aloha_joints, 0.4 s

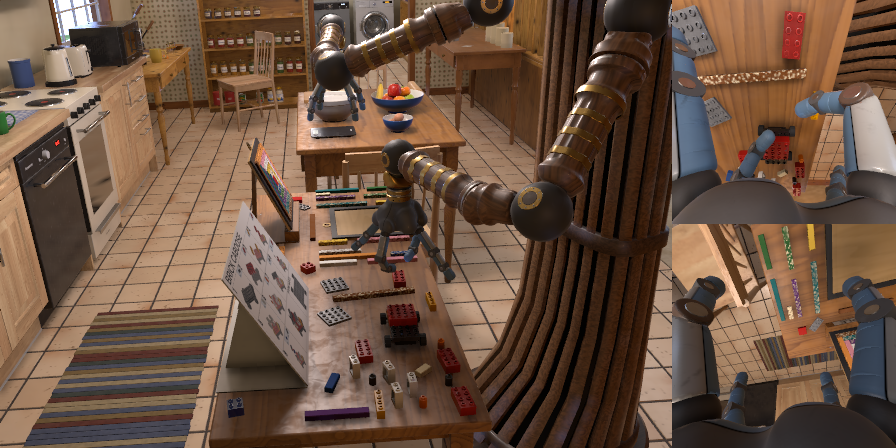R joints 29 66 79 96 -67 -102 -130, 259 -852 1074, 0 0 -100, 98 18 0, 195, tips 0 -110 179, 109 0 179, 0 109 179, -109 0 179. L joints 27 46 -102 109 45 -95 110, 449 -62 866, -1 0 -100, -90 -43 1, 47, tips 0 34 165, 142 0 161, 0 -33 165, -144 0 159. Torso joints 482. Base. Camera 1150 1199 1598, -36 -85 -39, -91 41 -4
[0.479, 0.799, -1.776, 1.906, 0.790, -1.658, 1.923, 0.24, 0.000, 0.034, 0.165, 0.142, 0.000, 0.161, 0.000, -0.033, 0.165, -0.144, 0.000, 0.159, 0.504, 1.155, 1.376, 1.667, -1.161, -1.785, -2.261, 1.00, 0.000, -0.110, 0.179, 0.109, 0.000, 0.179, 0.000, 0.109, 0.179, -0.109, 0.000, 0.179, 0.482, 0.000, 0.000, 0.000]

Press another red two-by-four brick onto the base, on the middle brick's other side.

[0.381, 0.705, -1.690, 1.878, 0.712, -1.723, 2.222, 0.26, 0.000, 0.035, 0.165, 0.146, 0.000, 0.157, 0.000, -0.035, 0.165, -0.147, 0.000, 0.157, 0.503, 1.154, 1.377, 1.667, -1.160, -1.784, -2.261, 1.00, 0.000, -0.110, 0.179, 0.109, 0.000, 0.179, 0.000, 0.109, 0.179, -0.109, 0.000, 0.179, 0.483, 0.000, 0.000, 0.000]
